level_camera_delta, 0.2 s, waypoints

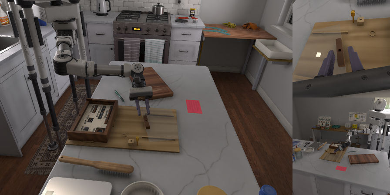R 7 588 790, 18 57 -80, -98 1 -21, 32. Base. Camera 1570, 2 54 84, 100 -3 0

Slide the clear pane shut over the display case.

R506501502501503500500 B500500500
